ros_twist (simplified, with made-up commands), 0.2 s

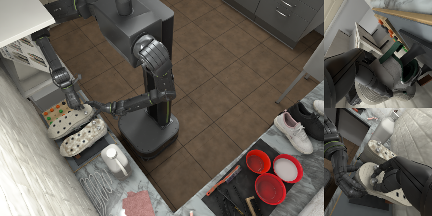R 395 -42 187, -6 0 -100, 29 96 -2, 3, tips 5 27 105, 22 47 105, 5 38 59, -9 35 52, -18 34 47. L 390 -29 125, 100 -4 7, 4 100 0, 66, tips 13 7 104, 18 -69 106, 4 -73 106, -10 -75 103, -22 -71 92. Base. Camera 463 710 1271, -32 -37 -87, -76 65 0

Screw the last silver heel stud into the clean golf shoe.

right_twist: {linear: {x: 0.000, y: 0.000, z: 0.000}, angular: {x: 0.00, y: 0.00, z: 0.00}}
right_gripper: {position: 0.000}
right_thumb: {thumb_x: 0.005, thumb_y: 0.005, thumb_z: -0.006}
right_index: {index_x: -0.009, index_y: 0.001, index_z: -0.005}
right_middle: {middle_x: 0.000, middle_y: 0.000, middle_z: 0.000}
right_ring: {ring_x: 0.000, ring_y: 0.000, ring_z: 0.000}
right_little: {little_x: 0.000, little_y: 0.000, little_z: 0.000}
left_twist: {linear: {x: 0.000, y: 0.000, z: 0.000}, angular: {x: 0.00, y: 0.00, z: 0.00}}
left_gripper: {position: 0.051}
left_thumb: {thumb_x: 0.000, thumb_y: 0.000, thumb_z: 0.000}
left_index: {index_x: 0.000, index_y: 0.000, index_z: 0.000}
left_middle: {middle_x: 0.000, middle_y: 0.000, middle_z: 0.000}
left_ring: {ring_x: 0.000, ring_y: 0.000, ring_z: 0.000}
left_little: {little_x: 0.000, little_y: 0.000, little_z: 0.000}
cmd_vel: {linear: {x: 0.000, y: 0.000}, angular: {z: 0.00}}
